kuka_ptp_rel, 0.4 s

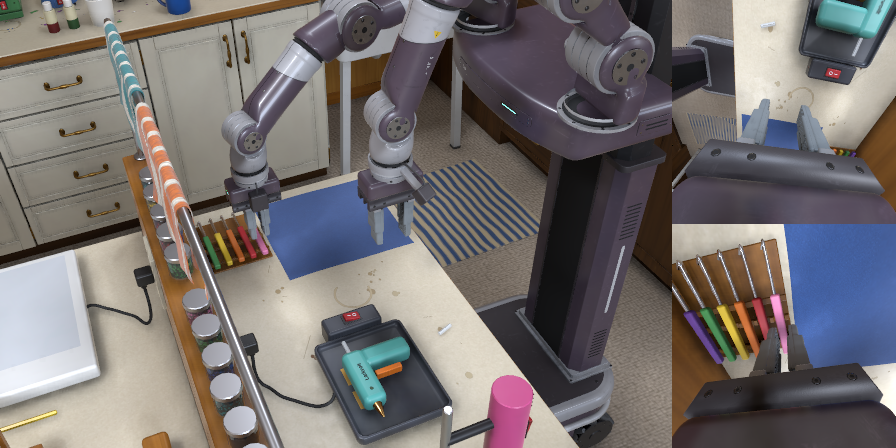R joints -12 89 -7 46 0 51 -79, 603 -70 843, 0 0 -100, -100 -2 0, 15. L joints -3 36 12 110 0 23 -86, 429 173 968, -1 0 -100, 100 2 -1, 40. Torso joints 798. Base. Camera 823 1033 1780, -25 -72 -64, -93 36 -4

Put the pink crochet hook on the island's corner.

R: PTP_REL {A1 -0.02, A2 0.78, A3 -0.18, A4 -0.93, A5 0.00, A6 0.33, A7 0.02}
